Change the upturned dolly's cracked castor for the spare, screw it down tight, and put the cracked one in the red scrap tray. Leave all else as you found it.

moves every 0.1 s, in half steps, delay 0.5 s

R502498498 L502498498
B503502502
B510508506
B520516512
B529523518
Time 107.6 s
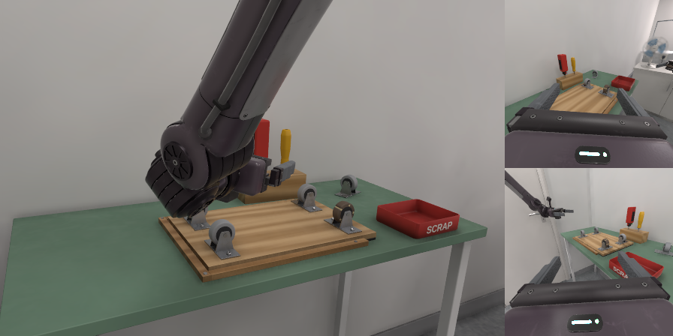C515 R633552437400507505505498600110e731476402 L502536411541507591591510459110e516463316

R491502507 B537530523
B543535527
B546538530
B548539531
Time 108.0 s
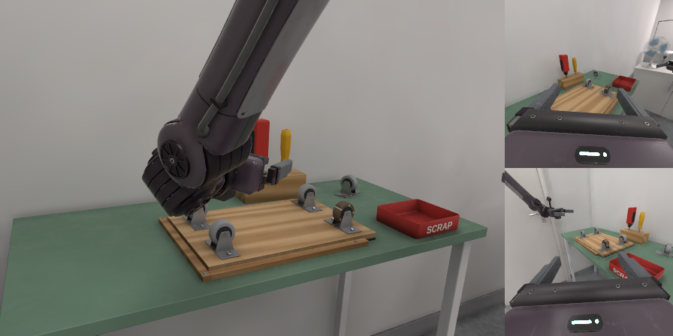C515 R631551439400507504504498600110e730476404 L500535411539507592591510460110e515463317

B548540531
B546538530
B542535527
B537530523
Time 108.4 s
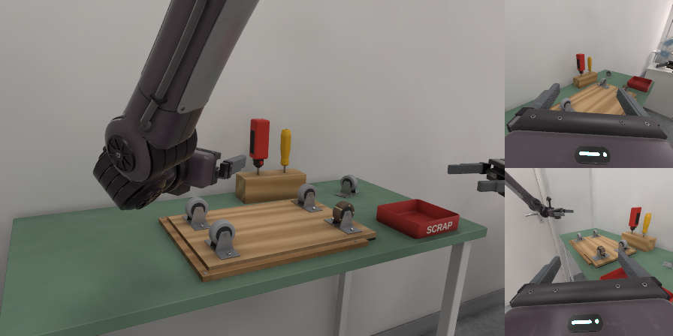C515 R607552455400507497497498600110e711476425 L479536417533507594594510467110e503463323

B530524519
B521517514
B511509507
hold
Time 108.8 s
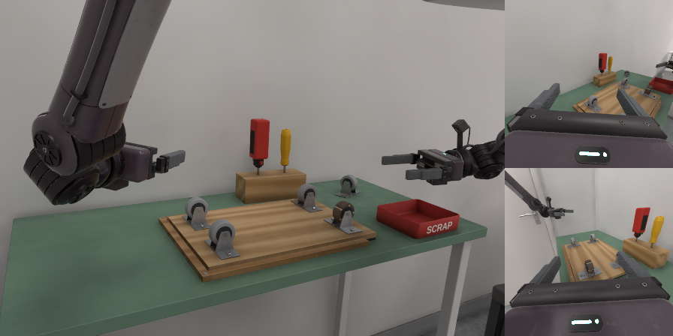C515 R577552471401507487487498599110e683476451 L452536421524507597597509476110e486463330

hold
hold
hold
hold
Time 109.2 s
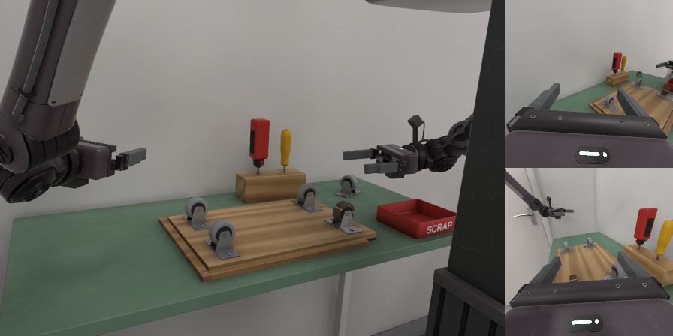C515 R559552479402507482482498598110e664476466 L437537423519507598598509481110e475463333

hold
hold
hold
L506496497
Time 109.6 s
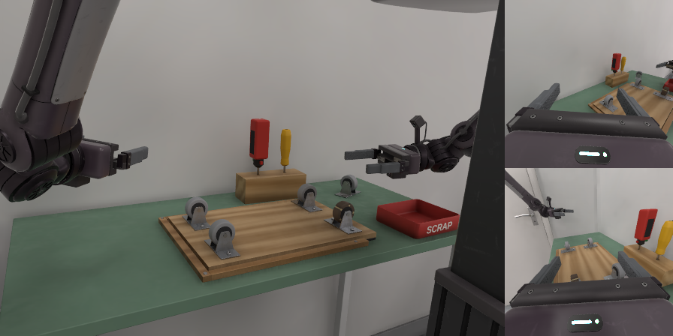C515 R561552478402507482482498598110e664476467 L439536422518507598598510481110e474463333

hold
hold
L502500502500500498500
L507504507499500492500
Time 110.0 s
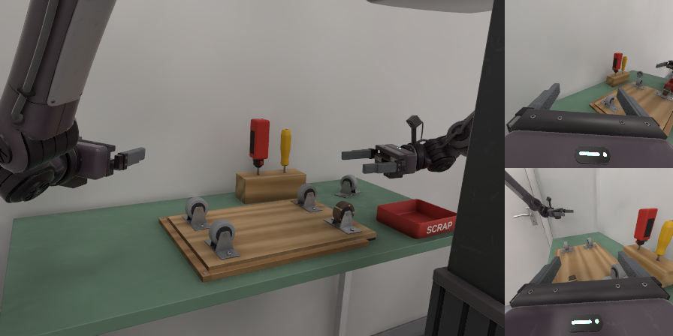C515 R559552478402507482482498598110e663476467 L438536423519507598598509481110e474463334

L512506512498500488500
L517508518499500482500
L522512525498500476500
L527514534496500472500
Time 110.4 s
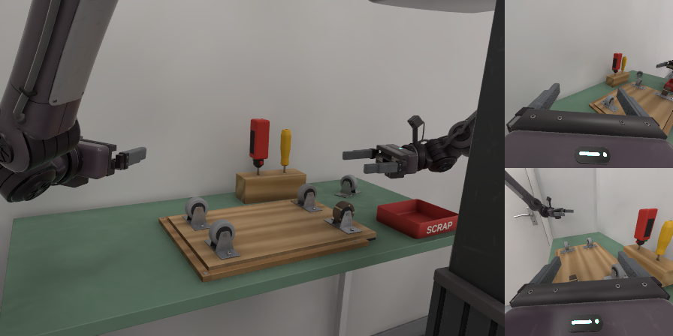C515 R560552478402507482482498598110e663476467 L438536423518507598598509481110e474463334

L532514540495500468500
L539516547494502462500
L544518554494502456500e498526525
L552518561493504453500
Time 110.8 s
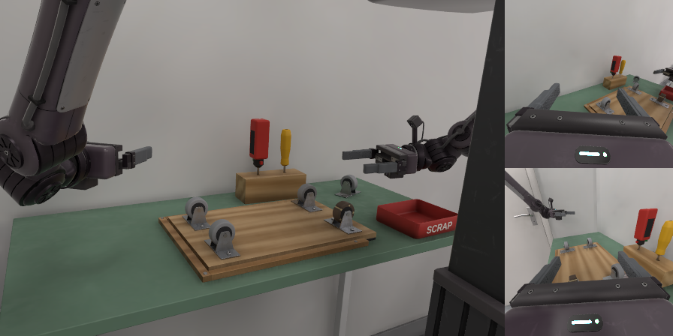C515 R560552478402507482482498598110e663476467 L440538426519506598598498481110e474465335

L559514568493506451500
L566512575490510447500
L573508580487512443500
L581504585485514442500e495532547
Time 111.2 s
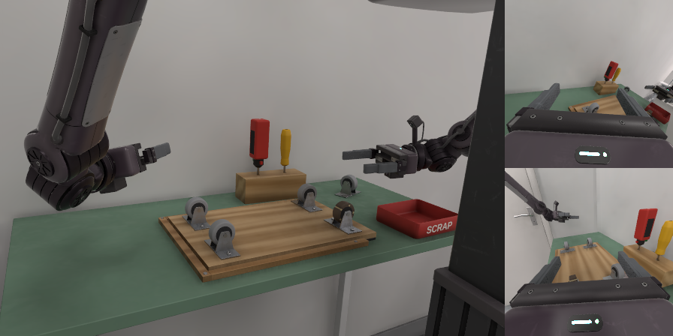C515 R560552478402507482482498598110e663476467 L448542436521504598594471481110e475470338

L590498590483518442500e492530552
L597492593481522440500e492532558
L605484592479526440500e495530563
L613476590475528443500e494526568
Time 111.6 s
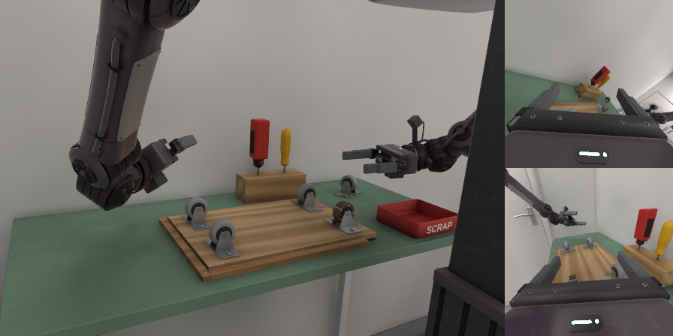C515 R560552478402507482482498598110e663476467 L461545452528500596574436479110e475478345

L618470586472532446500e495522574
L623464579468536448500e493518578
L626458572463538453500e492512582
L628454562460540460500e491506586
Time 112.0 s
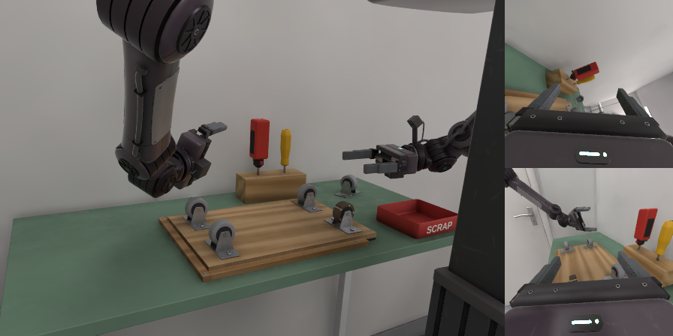C515 R560552478402507482482498598110e663476467 L481545473541496591533408481110e474485356

L627454550456542464500e491500588
L623456536453542473500e489492591
R500498498 L617456525451540481500e491484592
L609462514448538488500e491476592
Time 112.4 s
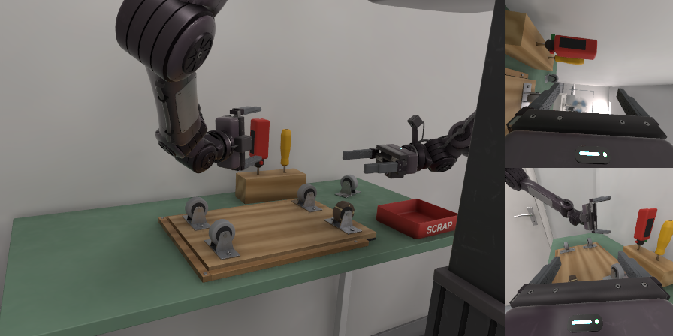C515 R560552478402507482482498598110e663476467 L507538492561494579490400501110e473490372

L599468501447536496500e491470592
L584476492446534506500e493464590
L571482485445530514500e497458587
L554492482447524522500e496450583
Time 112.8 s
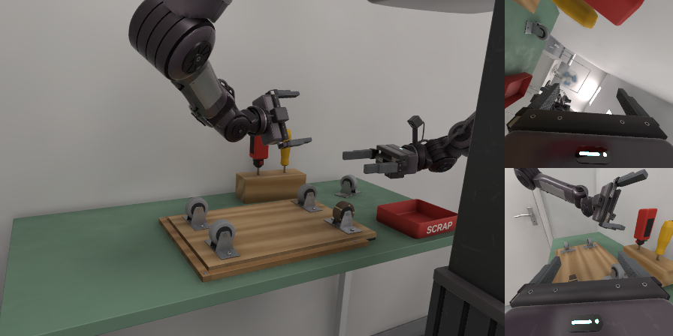C515 R560552478402507482482498598110e663476467 L535528503582500557472412539110e472491391

L537498478450518528500e498444579
L519506479452512533500e499438573
L503510479455506539500e502436568
L485512482460500542500e503436560
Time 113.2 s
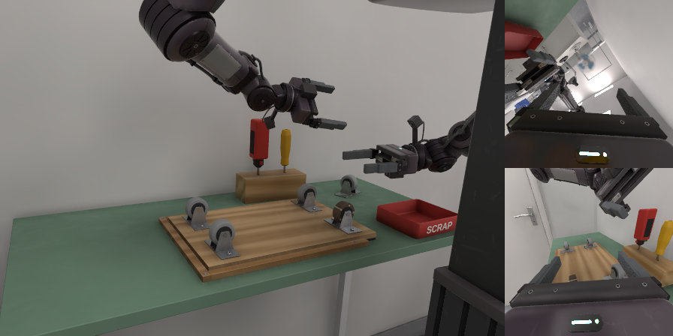C515 R560552478402507482482498598110e663476467 L556522503594518530487437577110e470484410

L470512486464494546500e506434556
L456510490469490547500e508432551
L447508496473486547500e509430545
L437506501479482548500e510432539
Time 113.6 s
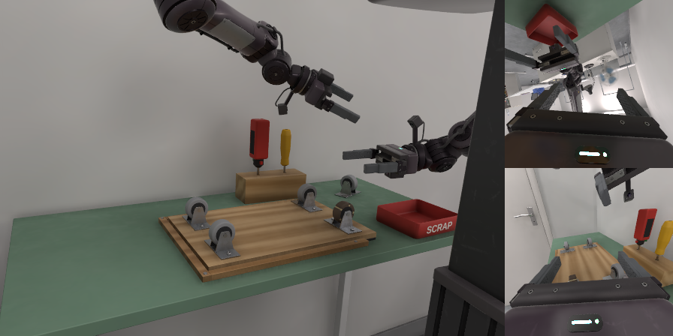C515 R560552478402507482482498598110e663476467 L563523500589546507508470595110e469473426

L432500504485480547500e511438533
L428494507488478544500e510442525
L427490509490476542500e514440526
L428488509493476537500e513446522
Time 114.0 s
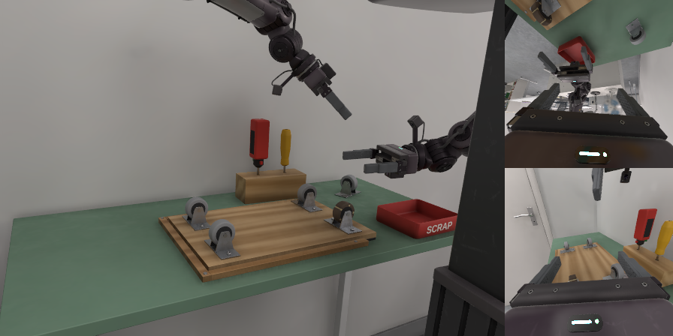C515 R560552478402507482482498598110e663476467 L556526498568574495507500600110e469458438

L431484510497478535500e512448514
L435482510501480532500e512454514
L441480509502482528500e510460511
L449480508501484522500e511470508
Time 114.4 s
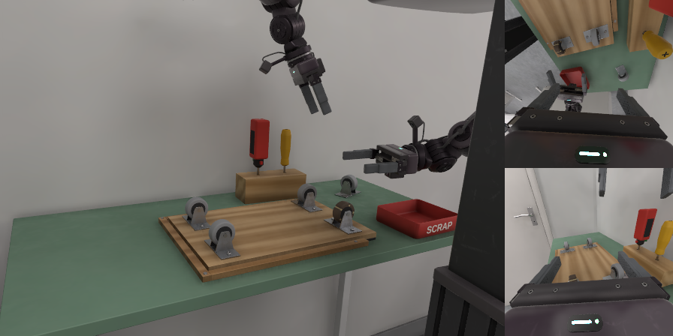C515 R560552478402507482482498598110e663476467 L540526499540592494489511599110e470444444

L456482506501486520500e511478508
L464484505502488516500e507480505
L474488500502492512500e509484505
L484490500501496506500
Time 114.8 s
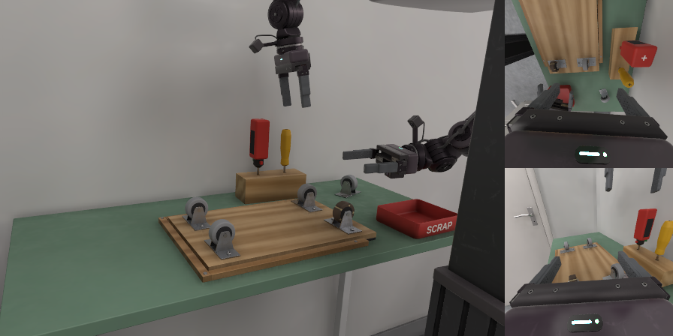C515 R560552479402507482482498598110e663476467 L526523502516599497470507595110e472433447

L493496497500498502500
hold
hold
hold
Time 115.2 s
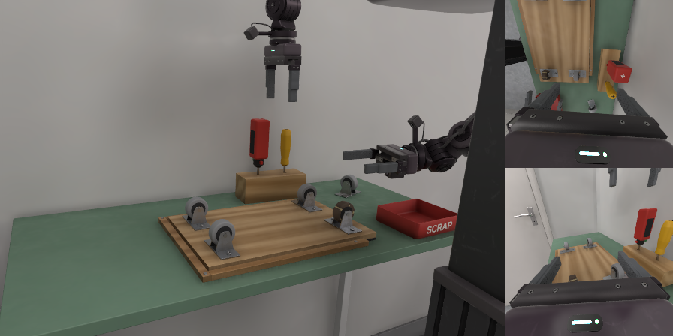C515 R560552478402507482482498598110e663476467 L517519504502600499459501591110e473427448

hold
hold
L499498494
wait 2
L496500499500500500460
L488512514e516496510
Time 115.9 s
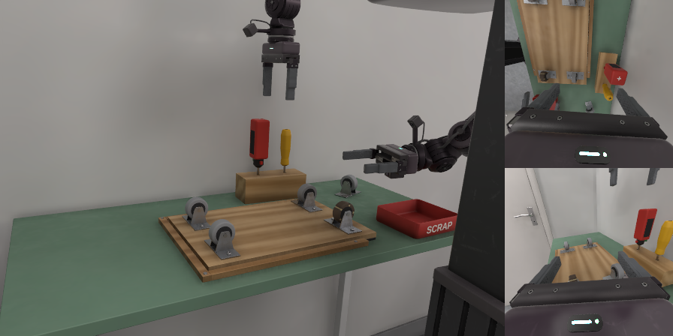C515 R560552478402507482482498598110e663476467 L515519504500600500458500591110e473426448

L480526531e525496517
L469536551502500500500e536508523
L463546562e543530528
L464554558502500502500e549550527
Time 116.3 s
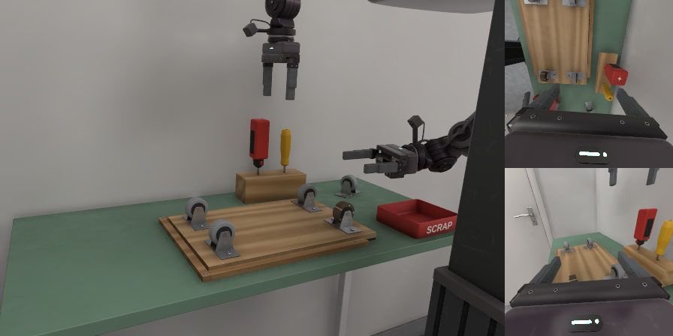C515 R560552478402507482482498598110e663476467 L515518504500600500458500591110e473426448

L470560545e550556521
L483562523e543548516
L494562503
L497562496
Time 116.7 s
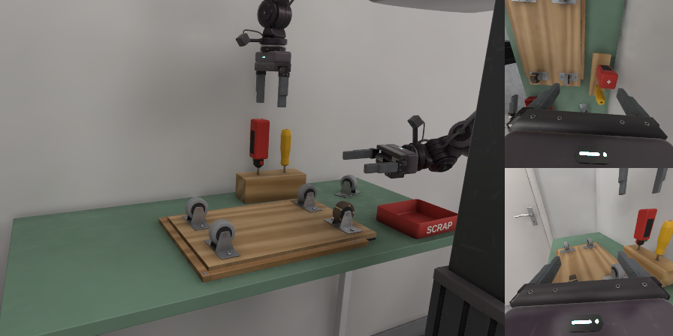C515 R560552478402507482482498598110e663476467 L510525513500600500458501591110e478426451

L499560494
L499548496
L499532496
L499516496
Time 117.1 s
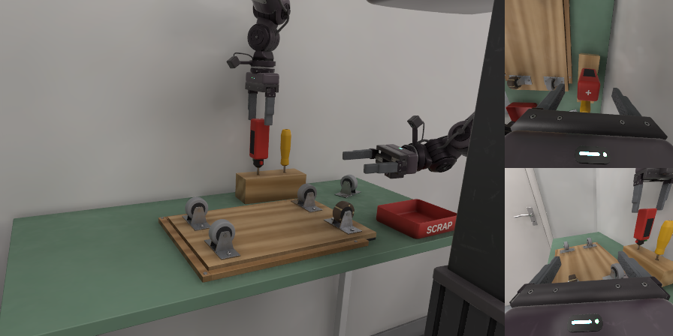C515 R560552479402507482482498598110e664476467 L505539522500600500458500591083e487436456

hold
hold
hold
hold
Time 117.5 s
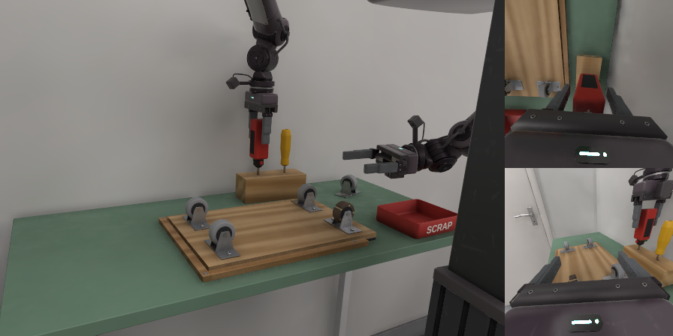C515 R560552478402507482482498598110e664476467 L505551522500600500458500591070e492444456

hold
L497498494
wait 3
R500498498500500500460 L499498494500500500460
L499498494500500500460
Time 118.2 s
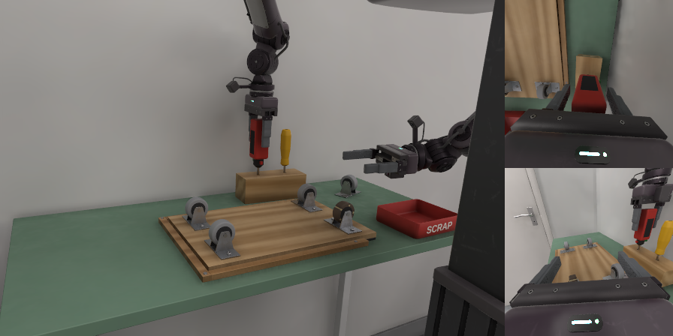C515 R560552478402507482482498598110e664476467 L505552522500600500458499591070e494446456

L499498496500500500460
L499498496500500500460
L499498494500500500460
L497498496502500500490
L497498496502500500490
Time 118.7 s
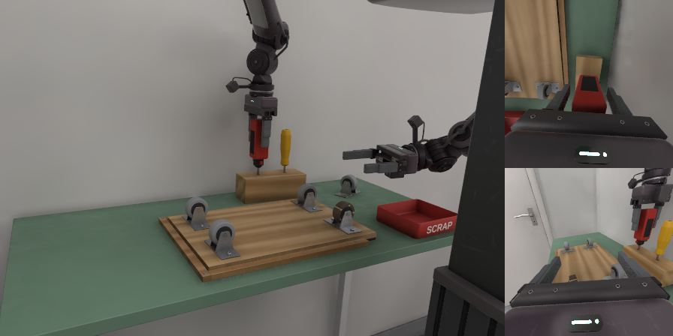C515 R560552479402507482482498598110e664476467 L505552521500600500458500591070e493446456

L498498498500500500490
R499502496500502498500 L498488498
R503508495501504496500 L499472496
R507512491501504492500 L497452496
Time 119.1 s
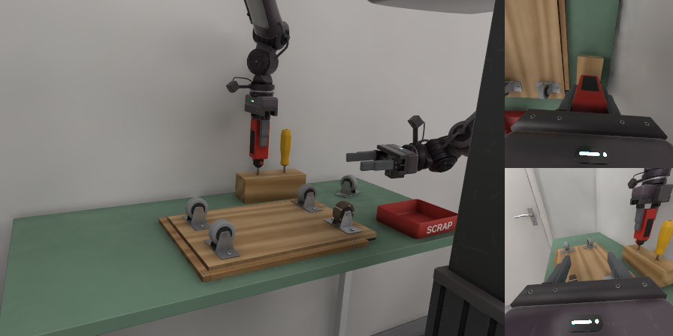C515 R560552479402507482482498598070e664476467 L505552521500600500458500591042e494446456

R508516487500506488500 L497434496
R510520488500510484500 L501420492502500500500
R512522486499510482500 L506414487504502499500
R512522486499510482500 L517430467504506499500e459450484
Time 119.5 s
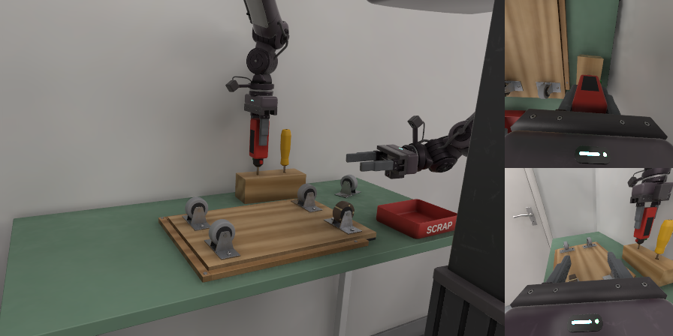C515 R560552479402508483483499599070e664476467 L505551521500600499458500591042e494446456

R512520484500512484500 L536460442508514501500e450462475
R514516484500512484500 L549484424510518501500e447482471
R514514484499510482500 L552494417512520500500e455492470
R513510482499510482500 L554498417512522500500e464496475
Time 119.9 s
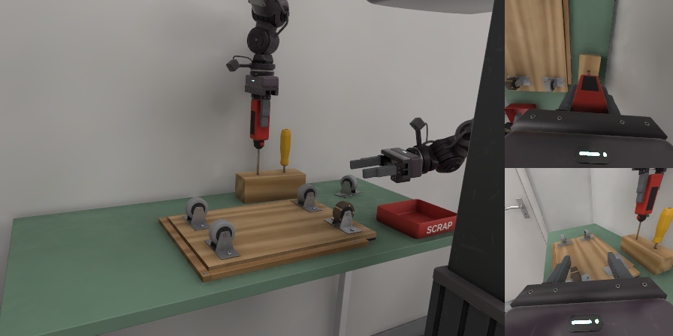C515 R562557477402518489489500599070e666474466 L505536521500600501458499591042e487437455

R515508480499510482500 L554502417510522499500e477500483
R515506480499512482500 L557502419508522499500e486502490
R515504480500512484500 L561504420504522501500e500504500
R515498478500510484500 L566506426500526502500e516508516
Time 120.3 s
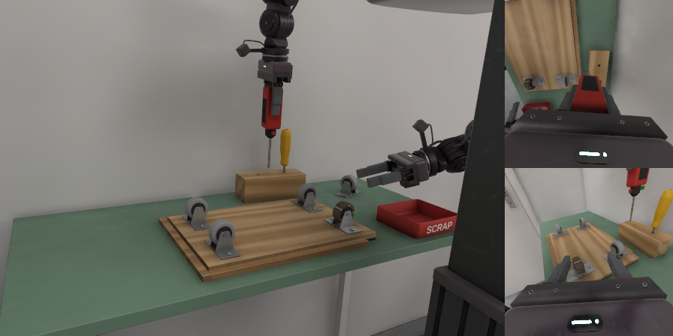C515 R565561474405530497497502600070e670472464 L514529509500600508468492594042e475429449

R517496475499510482500 L571512431492528501500e534510525
R516494473497510482500 L571520437488528502500e549516531
R516488473500510484500 L569526445486526504500e558520536
R516486473500510484500 L554534456486520504500e555526530
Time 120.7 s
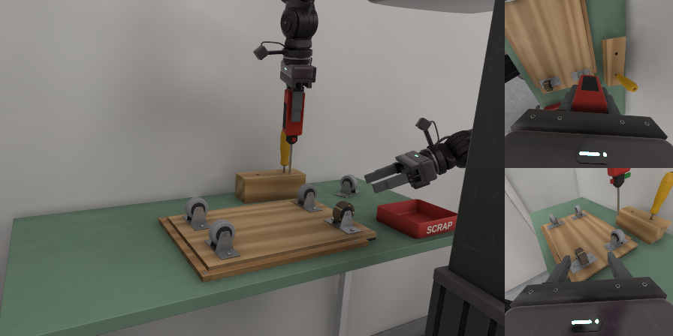C515 R569563470410543505506502600070e673469463 L526530491501599515484485598042e469428445

R514486472500510484500 L536540470488510502500e548530521
R509488476500508488500 L520538483492504501500
R505492481499506490500 L508530489496502501500
R502492490499504494500 L503516493
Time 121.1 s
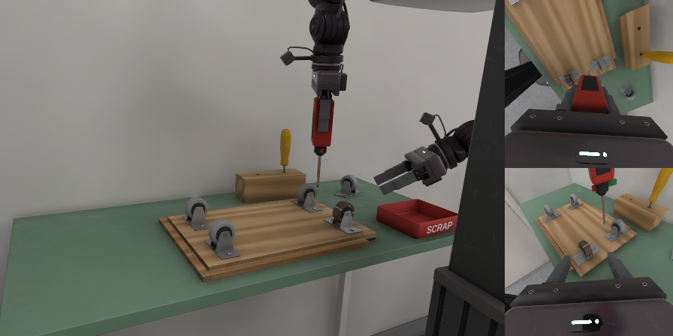C515 R572562465417554511514502599070e677465461 L542534477502600509505491599042e475431450

R501496494 L500504498500500500500
hold
hold
hold
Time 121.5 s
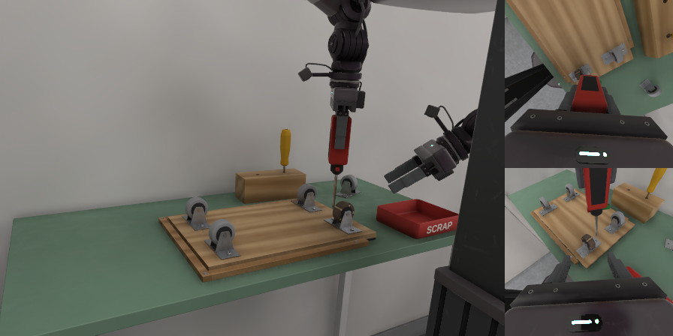C515 R576559460424563516521500598070e680462459 L549543472500600501513499599042e486437455

L497498496
L497498496
R497498494
L498498498
